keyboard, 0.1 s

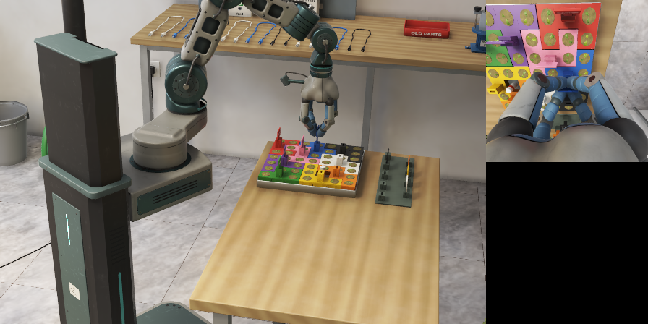R 212 844 1974, -1 100 -2, 85 2 52, 5, tips 0 -11 157, 11 0 157, 0 13 156, -13 0 157. Base. Camera 1740, 0 43 90, 100 -1 0

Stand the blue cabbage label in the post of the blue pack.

> f3 x5
